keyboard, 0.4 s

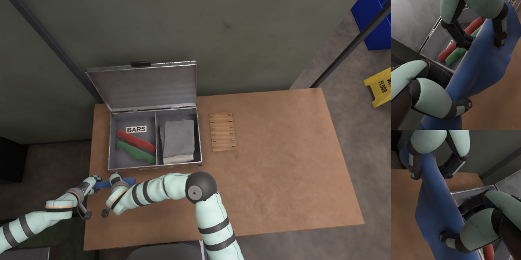R -302 940 111, 0 100 0, -53 0 85, 18, tips 17 27 103, 18 60 105, 3 55 105. L -396 942 100, 0 100 0, -27 0 -96, 9, tips 18 -31 103, 18 -56 106, 4 -48 105. Base. Camera 1891, 0 94 35, 100 0 0

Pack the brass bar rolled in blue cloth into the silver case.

R> d13 r28 w37 e6 x15 L> d12 r26 w45 e5 x9 thumb -1 5 2 index 1 -3 1 middle 0 -1 0
